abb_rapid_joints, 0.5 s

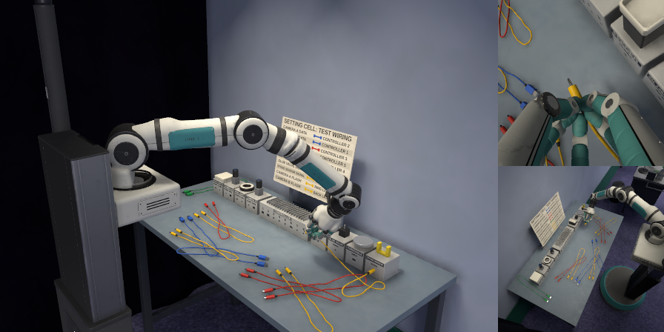R joints 29 78 53 35 72 44, 662 -181 941, 2 62 -79, -2 -79 -62, 6, tips 0 -10 146, 10 -3 147, 8 9 146, -8 9 146, -11 -3 147. Torso joints 878. Base. Camera -473 -1202 1748, 59 73 -34, 77 -63 0
MoveAbsJ [29.4,78.3,53.0,35.1,72.0,44.1], vmax, fine, tool0;
g_MoveTo 6.2;
Set_thumb [0.0,-9.5,145.9];
Set_index [10.5,-3.3,146.5];
Set_middle [8.0,8.8,145.8];
Set_ring [-8.0,8.7,145.8];
Set_little [-10.6,-3.4,146.6];
Set_torso [877.8];
Set_base [0.0,0.0,0.0];

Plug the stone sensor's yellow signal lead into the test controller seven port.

g_MoveTo 0.0;
Set_thumb [0.0,-5.7,144.2];
Set_index [3.0,-0.9,142.5];
Set_middle [3.1,4.3,142.5];
Set_ring [-3.1,4.2,142.5];
Set_little [-3.0,-0.9,142.6];
Set_base [0.3,21.8,-0.1];
